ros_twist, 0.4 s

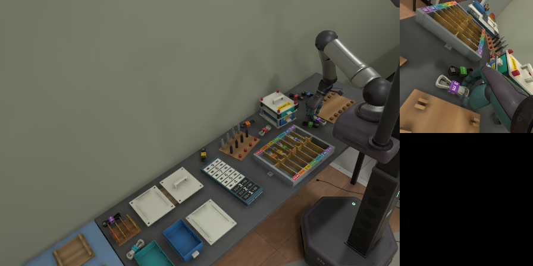R 424 -142 26, -1 0 -100, 9 100 0, 21, tips 14 29 124, 24 65 126, 6 65 125, -10 40 62, -21 39 56. Base. Camera -389 1202 1298, 63 -41 -66, -63 -77 -12

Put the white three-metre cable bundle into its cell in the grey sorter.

twist: {linear: {x: -0.004, y: 0.017, z: 0.143}, angular: {x: 0.01, y: -0.05, z: 0.00}}
gripper: {position: 0.007}
thumb: {thumb_x: 0.000, thumb_y: 0.000, thumb_z: 0.000}
index: {index_x: 0.000, index_y: 0.000, index_z: 0.000}
middle: {middle_x: 0.000, middle_y: 0.000, middle_z: 0.000}
ring: {ring_x: 0.000, ring_y: 0.002, ring_z: -0.006}
little: {little_x: -0.001, little_y: -0.001, little_z: -0.004}
cmd_vel: {linear: {x: 0.000, y: 0.000}, angular: {z: 0.000}}
